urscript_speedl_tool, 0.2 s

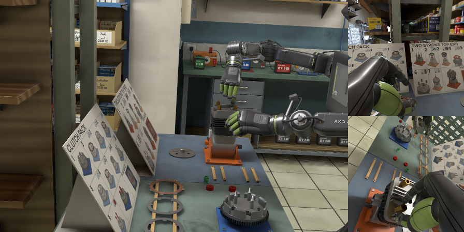R 252 389 1623, 0 100 1, -23 1 -97, 9, tips 15 29 125, 15 64 126, 7 43 74, -10 40 66, -22 39 59. L 209 395 1284, -46 63 63, 86 48 14, 15, tips 15 -26 124, 15 -68 125, 6 -43 74, -10 -40 66, -21 -39 60. Base. Camera 611, 1 27 96, 100 -5 0

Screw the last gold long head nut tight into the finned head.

speedl(in_tool([0.002, -0.002, 0.000, -0.02, 0.00, -1.24]), a=5) # right
rq_move(229) # right
set_thumb([0.000, 0.000, 0.000]) # right
set_index([0.000, 0.000, 0.000]) # right
set_middle([0.000, 0.000, 0.000]) # right
set_ring([0.000, 0.000, 0.000]) # right
set_little([0.000, 0.000, 0.000]) # right
speedl(in_tool([0.000, 0.000, 0.000, 0.00, 0.00, 0.00]), a=5) # left
rq_move(214) # left
set_thumb([0.000, 0.000, 0.000]) # left
set_index([0.000, 0.000, 0.000]) # left
set_middle([0.000, 0.000, 0.000]) # left
set_ring([0.000, 0.000, 0.000]) # left
set_little([0.000, 0.000, 0.000]) # left
set_base([0.000, 0.000, 0.00])
